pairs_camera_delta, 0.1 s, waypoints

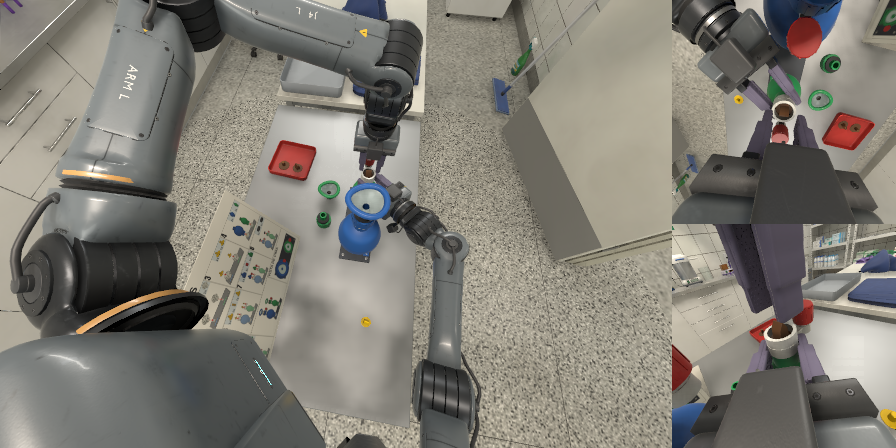R 91 -127 686, -60 -67 43, 79 -56 24, 38. L 90 -155 627, 0 38 92, -99 -15 6, 32. Base. Head 49 67. Camera 1507, 0 -39 -92

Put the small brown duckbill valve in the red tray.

R: position x=+0 y=+0 z=+0 rotation rx=+0.0 ry=+0.0 rz=+0.1 grip=-38 | L: position x=+0 y=+7 z=+15 rotation rx=+0.2 ry=-0.1 rz=+0.0 | base forward=+0 left=+0 turn_left=+0.0 | head pan=-0.1 tilt=+0.0
